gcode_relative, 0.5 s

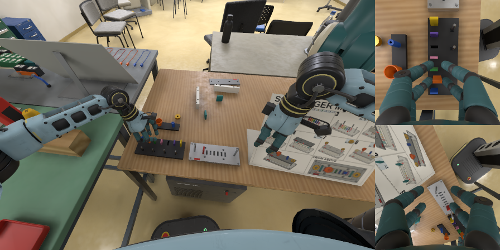R 329 -284 210, 0 0 -100, -72 69 0, 48, tips 19 -32 131, 19 32 131, -19 32 131, -19 -32 131. L 479 97 75, -9 -33 -94, -97 26 0, 13, tips 19 14 131, 19 -14 131, -19 -17 132, -19 17 132. Base. Camera 128 -10 589, 60 -8 -79, -13 -99 0

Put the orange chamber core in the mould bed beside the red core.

T1 G91 G1 X0.0 Y0.0 Z0.0 A0.0 B0.0 C0.0 S48.2
T2 G91 G1 X-59.2 Y-85.9 Z43.0 A0.0 B-0.1 C0.1 S14.1
T2 M100 (middle) 0.0 1.9 -0.5
T2 M100 (ring) 0.0 -2.3 -0.8
